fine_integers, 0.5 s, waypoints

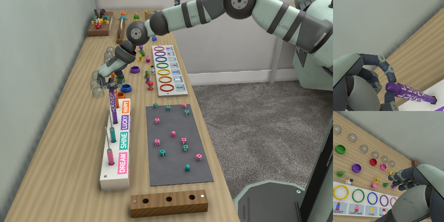R 546 -266 331, 0 0 -100, 97 -26 0, 81, tips 13 -10 103, 18 89 104, 3 90 105, -11 90 102. L 710 206 169, 0 0 -100, -87 -50 0, 1, tips 8 -29 89, 22 -47 92, 5 -37 60, -9 -35 53. Base. Camera 361 940 600, 19 -82 -54, -98 -22 -1
54567,-26613,33050,24917,19128,-5,8060,1252,-1034,10329,1775,8898,10428,330,8962,10528,-1055,8989,10218,71024,20638,16869,-27168,15735,-26,56,783,-2904,8948,2218,-4717,9195,524,-3724,5990,-866,-3485,5335,0,0,0

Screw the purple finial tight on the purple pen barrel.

54591,-26597,33046,24906,19119,-25,8060,1251,-1032,10330,1776,8896,10428,329,8961,10529,-1056,8988,10219,71037,20642,16742,-27168,15744,-16,860,1287,-2374,9025,1733,-5378,9183,519,-3737,5927,-865,-3483,5289,9,-6,-4
